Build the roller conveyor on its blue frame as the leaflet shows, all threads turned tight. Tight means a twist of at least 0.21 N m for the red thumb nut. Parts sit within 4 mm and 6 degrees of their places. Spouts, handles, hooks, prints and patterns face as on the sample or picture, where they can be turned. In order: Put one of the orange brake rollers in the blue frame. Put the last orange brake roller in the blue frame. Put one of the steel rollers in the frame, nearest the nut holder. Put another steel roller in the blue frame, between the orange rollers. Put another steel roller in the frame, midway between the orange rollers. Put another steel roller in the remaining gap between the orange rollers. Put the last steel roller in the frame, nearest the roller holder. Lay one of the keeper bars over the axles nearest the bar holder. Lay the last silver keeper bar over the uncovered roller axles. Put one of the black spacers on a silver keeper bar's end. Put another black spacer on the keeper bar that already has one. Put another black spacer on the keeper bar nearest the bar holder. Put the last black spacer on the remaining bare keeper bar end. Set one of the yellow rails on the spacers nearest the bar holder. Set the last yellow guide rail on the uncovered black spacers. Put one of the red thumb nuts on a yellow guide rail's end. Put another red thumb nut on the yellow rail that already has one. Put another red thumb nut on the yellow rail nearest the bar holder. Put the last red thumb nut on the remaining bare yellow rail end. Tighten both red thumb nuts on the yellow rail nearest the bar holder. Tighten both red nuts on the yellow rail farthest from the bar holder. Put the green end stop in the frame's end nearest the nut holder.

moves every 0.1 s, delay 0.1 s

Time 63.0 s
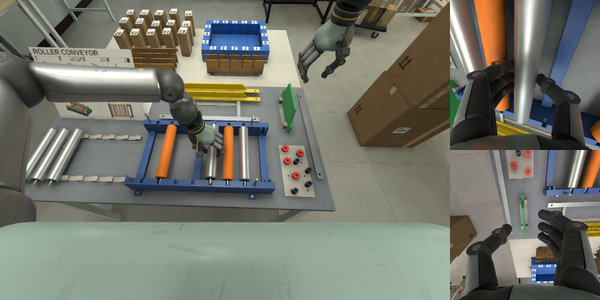C559 R574593377500600500400500500046t500468645i523531646m500531646r477531646e600505307 L490652344528596501404528500035t500528645i523475647m500475646r477475646e405556320 E500560

L500503499e504500502
L500504499
L499503499
hold
hold
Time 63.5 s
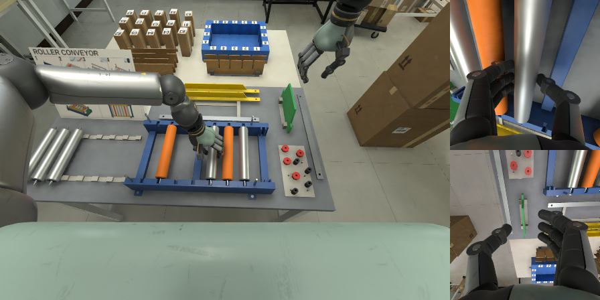C559 R574593377500600500400500500046t500468645i523531646m500531646r477531646e600505307 L490655344528596501404528500035t500528645i523475647m500475646r477475646e406557320 E500560

hold
L500499499t500492498i500504499m500504499r500504499
L500500499t500499500i500501500m500501500r500501500
L500499499t500501500i500499500m500499500r500499500
hold
L500498499t500500499i500499500m500499500r500499500
L500497499t500501500i500499500m500498500r500498500
L500492498t500503500i500497500m500497500r500497500
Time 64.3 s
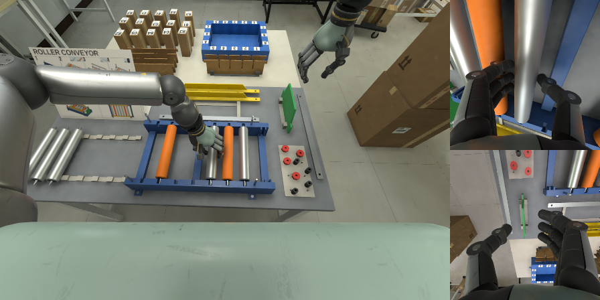C559 R574593377500600500400500500046t500468645i523531646m500531646r477531646e600505307 L490655344528596501404528500038t500530645i523474647m500473646r477473647e406557321 E500560

L499486498t500503500r500497500
L500476499t500502500
L501468499500501501500i500498500m500499500
L501470499500501505500t500501500i500497500m500497500r500498500
L501476499500500509500r500498500
